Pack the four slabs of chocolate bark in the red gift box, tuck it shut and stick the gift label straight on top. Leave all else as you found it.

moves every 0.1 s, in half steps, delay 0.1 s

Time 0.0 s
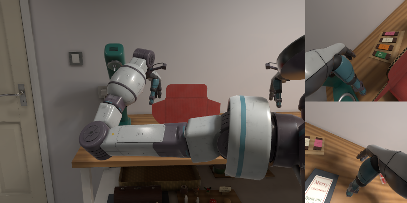C515 R651579539500600500526500596119t521486652i530630654m506630655e746550464 L500580558500600499474499404119t521513652i530370654m506370654e448593455

hold
R500498500 L500496500
R500490500e497512507 L500490500e499490498
R499480498e495516510 L500480500e499480498
R499470498e493508509 L499470498e498468497
R502464499e492498507 L499462498e497460495
R500454500e490492506 L499454498e496450493
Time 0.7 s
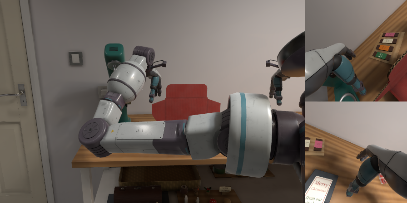C515 R651575539500600500526500596119t521486652i530630654m506630655e745551465 L500575558500600499474499404119t521513652i530370654m506370654e447587454

R500448500e488484507 L502448499e496442493
R500444500502500499500e489476504 L500446500e496438493
R500448500e490472503 L500448500502500499500e496442493
R500454500e492474502 L500452500e497448495
R500460500e492474502 L500458500e498456497
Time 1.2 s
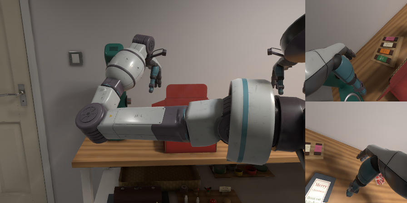C515 R651562539500600501526499596119t521486652i530630654m506630655e743547466 L500563558500600500474500404119t521513652i530370654m506370654e446574453

R500466500e494476501 L500464500e500460496
R500462500e493472500 L500462500e500458496
R500454500e493466500 L500456500e499450494
R499446498e491464501 L500448500e497442495
R499450498e493466500 L500450500e497446495
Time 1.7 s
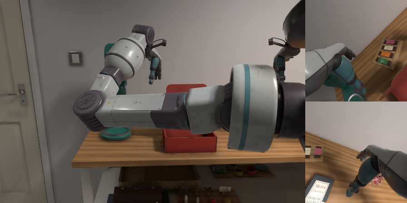C515 R651551539500600501526499596119t521486652i530630654m506630655e741540466 L500552558501600500474500404119t521513652i530370654m506370654e446562452

R500456500e493466500 L500454500e497450495
R501464502e495470496 L500464500e500462496
R500462500e495468496 L500462500e499458494
R500454500e492464495 L500454500e498448492
R499450498e492460495 L499448498e497440490
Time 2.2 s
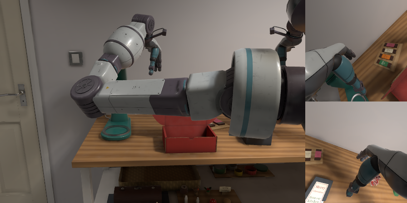C515 R651540539500600501527499596119t521486652i530630654m506630655e740531466 L500541558501600500474500404119t521513652i530370654m506370654e445549451

R499452498502500499500e493460492 L499450498502500499500e497446490
R499452498e493460492 L499452498e497446490
R500456500e492462491 L500458500e496446489
R500452500e491460489 L500454500e494438487
R499450498e492456486 L500450500e496432486
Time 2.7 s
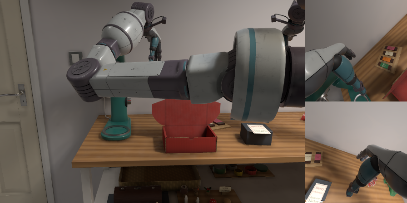C515 R651528539501600501527499596119t521486652i530630654m506630655e738521464 L500529557501600501474501404119t521513652i530370654m506370654e444534448

R499450498e491456485 L499448498e496434486
R501454497e490458483 L498452497e499446491
R500454500e489460481 L497454499e502460496
R500458500e488462479 L498458501e507472503
R501464502e485468479 L499464503e511480507
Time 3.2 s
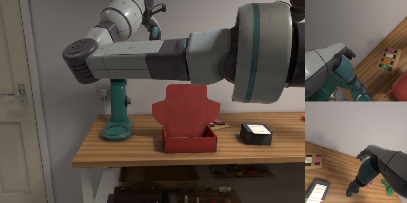C515 R651515538500600501526499596119t521486652i530630654m506630655e735510460 L499516557501600501473501404119t521513652i530370654m506370654e444519446

R501470502e485472474 L499470503e513484506
R501480502e483476473 L502478503e515488505
R499492503498500501500e484492482 L501490502498498501500e513494506
R500506504e487512494 L502504503
R503512505e493520504 L500510504498500501500
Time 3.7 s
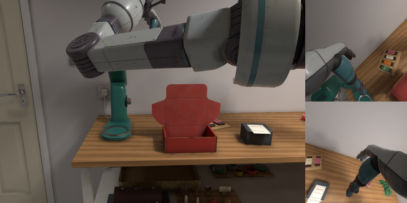C515 R651508539500600501526499596119t521486652i530630654m506630655e731503454 L500509558501600500474501403119t521514652i530370654m506370654e447515447

R502500503500500500500 L500500504
R500492500
hold
hold
B503498503
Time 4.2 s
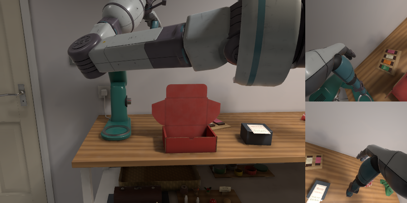C515 R651510540500600499526501596119t521486652i530630654m506630655e730506455 L500511558501600499474499404119t521514652i530370654m506370654e447516448

B511493510
B522485521
B533478531
B543473539
B549470544
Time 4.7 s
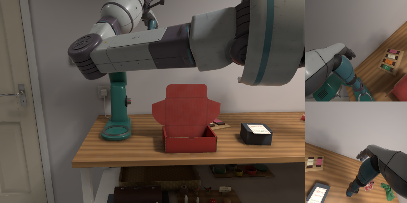C515 R648509547500600500521500598119t521486652i530630654m506630655e732506467 L496510558501600500479500402119t521514652i530370654m506370654e451515446

B552468547
B553467548
B550469546
B545472541
B537477534
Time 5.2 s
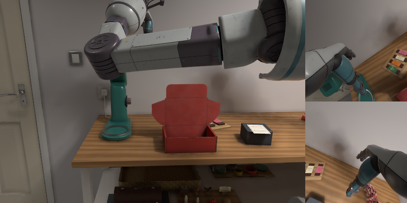C515 R643510575500600499505501600119t521486652i530630654m506630655e737506509 L490510561501600500495500400119t521514652i530370654m506370654e463515442

B528482526
B516489516
L495498491500500500500
hold
hold
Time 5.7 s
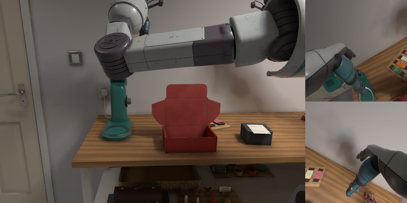C515 R638510589500600499497501600119t521486652i530630654m506630655e737506530 L487511562501600499503499400119t521513652i530370654m506370654e469515440

hold
hold
hold
hold
hold
